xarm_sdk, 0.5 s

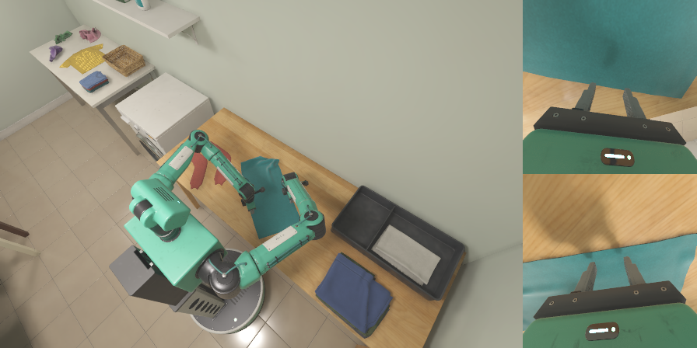R 651 -88 46, -1 -1 -100, -51 -86 1, 52. L 447 45 51, -1 -1 -100, -51 -86 1, 52. Base. Camera 99 -501 1415, 35 41 -84, 66 -74 -8
right.set_servo_cartesian([650.7, -87.7, 45.5, 179.3, 0.2, -30.8])
right.set_gripper_position(403)
left.set_servo_cartesian([446.6, 45.4, 51.0, 179.3, 0.1, -30.7])
left.set_gripper_position(405)
base.move(0.0, 0.0, 0.0)

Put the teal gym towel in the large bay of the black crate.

right.set_servo_cartesian([652.8, -89.8, 15.0, 179.4, 0.2, -30.8])
left.set_servo_cartesian([443.8, 43.7, 20.1, 179.3, 0.0, -30.7])
base.move(0.0, -0.1, 0.0)
